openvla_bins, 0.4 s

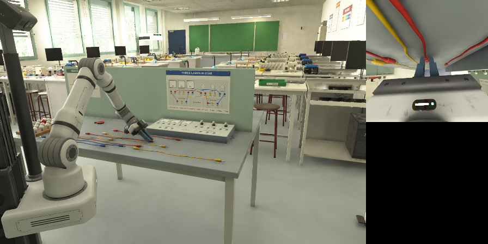R -186 99 1450, 70 69 -15, 45 -27 85, 11. Base. Camera 525, -3 -96 -29

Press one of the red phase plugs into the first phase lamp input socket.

129 110 122 143 134 137 1 128 128 128
